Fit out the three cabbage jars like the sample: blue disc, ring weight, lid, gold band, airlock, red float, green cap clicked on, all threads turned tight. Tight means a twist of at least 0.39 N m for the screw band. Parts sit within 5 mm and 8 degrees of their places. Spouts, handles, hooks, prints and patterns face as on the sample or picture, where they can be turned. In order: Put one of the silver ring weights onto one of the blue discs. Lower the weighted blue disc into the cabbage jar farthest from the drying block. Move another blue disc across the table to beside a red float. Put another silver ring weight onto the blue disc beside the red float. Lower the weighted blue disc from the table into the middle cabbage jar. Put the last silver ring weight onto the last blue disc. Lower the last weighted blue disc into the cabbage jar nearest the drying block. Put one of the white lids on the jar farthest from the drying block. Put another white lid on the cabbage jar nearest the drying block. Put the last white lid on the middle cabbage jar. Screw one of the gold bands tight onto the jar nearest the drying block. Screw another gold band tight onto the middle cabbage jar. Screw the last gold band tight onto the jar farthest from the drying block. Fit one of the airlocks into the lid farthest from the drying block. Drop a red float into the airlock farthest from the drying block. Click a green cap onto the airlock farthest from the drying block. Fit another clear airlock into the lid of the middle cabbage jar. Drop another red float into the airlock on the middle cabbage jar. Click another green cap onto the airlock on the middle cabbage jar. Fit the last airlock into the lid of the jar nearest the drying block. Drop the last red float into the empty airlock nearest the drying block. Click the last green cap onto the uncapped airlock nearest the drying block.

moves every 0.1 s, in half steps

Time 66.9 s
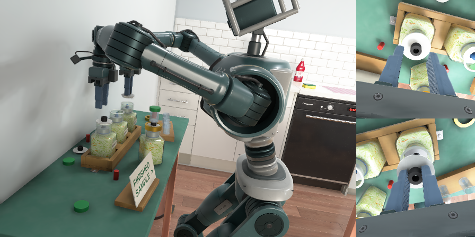C518 R455575537501600501512499599019e510518589 L444571475499600500512500599033e476515407

hold
hold
hold
R502510500
R502522502
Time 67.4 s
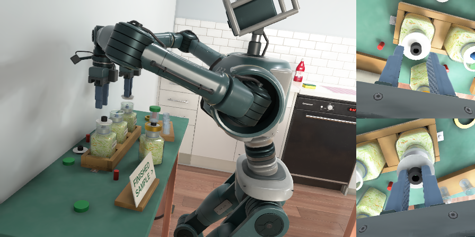C518 R455577537501600501512499599019e510518589 L444571475499600500512500599033e476515407

R502530502
R500528500
R500524500
R500518500
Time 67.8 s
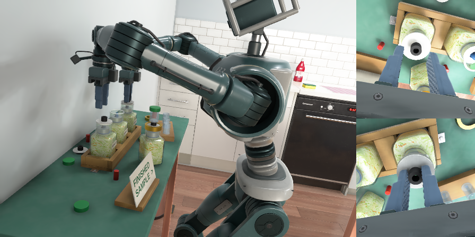C518 R456582537501600501512499599019e509521589 L444571475499600500512500599033e476515407

R500510500
hold
hold
R500502500500500500510
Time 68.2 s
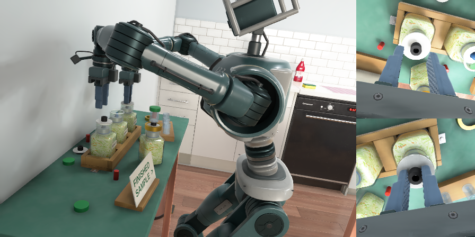C518 R456583537501600501512499599019e509521589 L444571475499600500512500599033e476515407

R500502500500500500509
hold
hold
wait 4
R500488500 L496494502
